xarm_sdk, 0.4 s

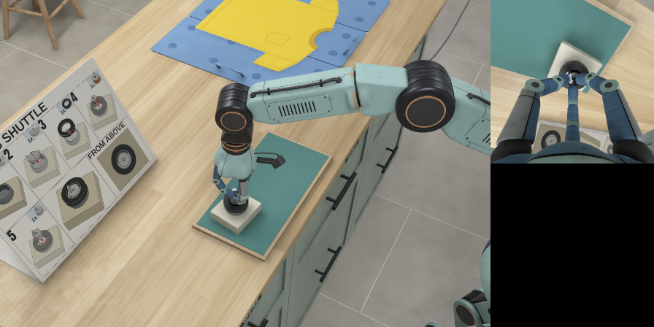R 450 497 85, 0 0 -100, -26 96 0, 12, tips 0 -13 147, 12 8 147, -11 8 147. Base. Camera -265 991 1126, 55 -40 -74, -59 -81 0
arm.set_servo_cartesian([450.0, 497.0, 85.4, 179.7, -0.2, -164.8])
arm.set_gripper_position(69)
arm.move_thumb(0.0, -13.4, 146.8)
arm.move_index(12.2, 8.2, 146.8)
arm.move_middle(-10.6, 7.9, 146.7)
base.move(0.0, 0.0, 0.0)

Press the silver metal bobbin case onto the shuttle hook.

arm.set_servo_cartesian([450.0, 496.9, 103.3, 179.7, -0.1, -164.8])
arm.set_gripper_position(71)
arm.move_thumb(0.0, -13.4, 146.1)
arm.move_index(12.4, 7.4, 146.7)
arm.move_middle(-11.2, 7.3, 146.2)
base.move(-0.1, -0.1, 0.0)
